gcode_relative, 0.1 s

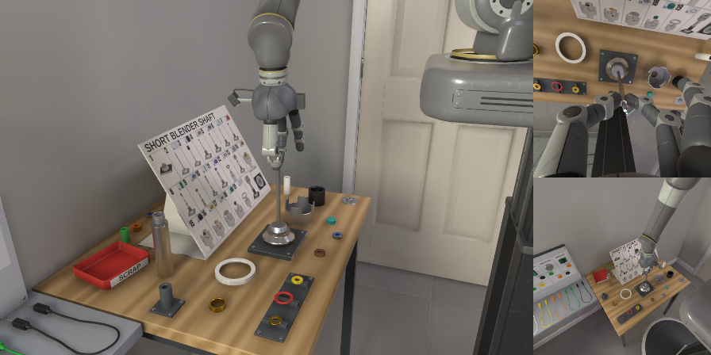R 454 31 1003, -1 -9 -100, 7 -99 9, 2, tips 0 -12 174, 30 94 176, 0 13 176, -30 94 177. Base. Camera 155 885 1326, 33 -87 -38, -94 -35 -1

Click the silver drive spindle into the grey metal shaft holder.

G91 G1 X-0.5 Y0.0 Z-3.6 A0.0 B0.0 C0.0 S0.0
